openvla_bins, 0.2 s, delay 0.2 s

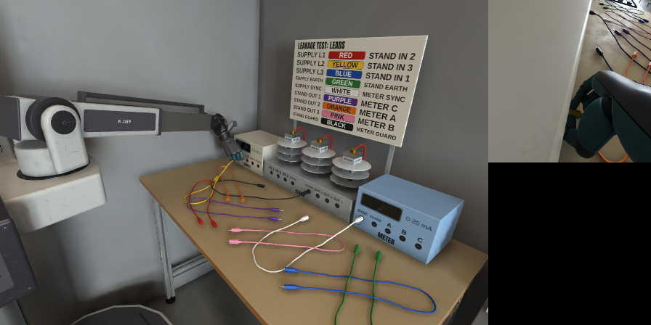R -21 -13 1401, 28 73 63, 46 47 -75, 0, tips 14 38 104, 19 58 102, 7 33 70, -8 28 63, -17 31 56. Base. Camera 557, 1 -92 -38

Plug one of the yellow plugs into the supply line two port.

127 129 127 128 127 128 1 128 128 128 128 128 128 128 128 128 128 128 128 128 128 128 128 128 128
